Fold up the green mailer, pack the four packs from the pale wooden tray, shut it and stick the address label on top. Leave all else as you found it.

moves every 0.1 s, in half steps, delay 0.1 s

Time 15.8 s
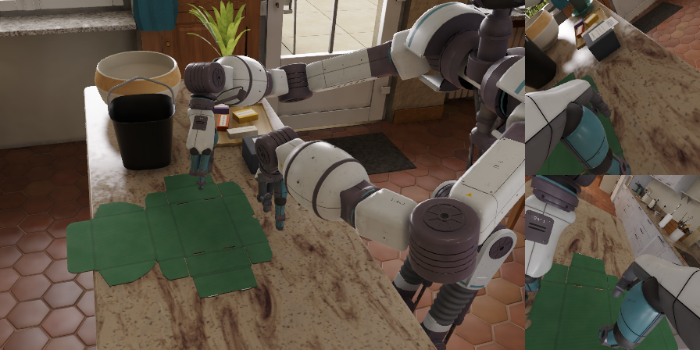C533 R468695545500600500489500401038t522518653i521598655m508554593e530677658 L514717533506598480530479407060t522497653i521387655m508446593e584649430

R486522496500460500500
R481536495500462500500
R475552491502464499500
R469574489502470499500
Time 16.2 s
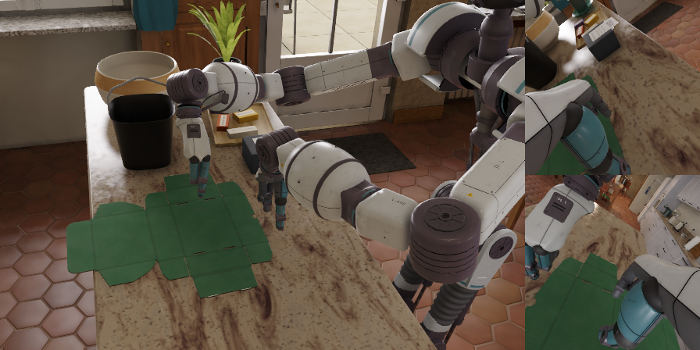C533 R465701544500600499518499402038t522518653i521598655m508554593e528677650 L514717533506598480530479407060t522497653i521387655m508446593e584649430

R464588487501480502500
R467586490501490502500
R474564493
R486534496
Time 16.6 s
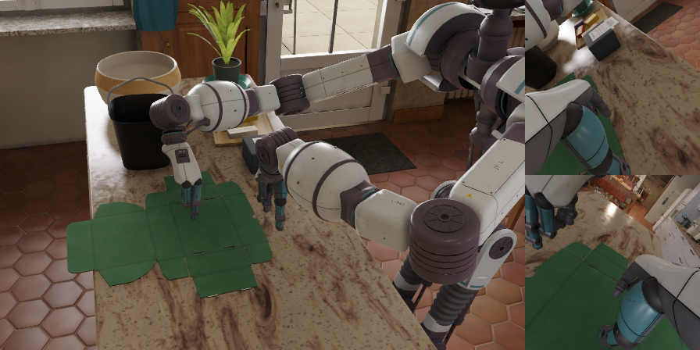C533 R458717541501600500531500405038t522518653i521598655m508554593e526680640 L514717533506598480530479407060t522497653i521387655m508446593e584650430

hold
hold
R501500502
hold
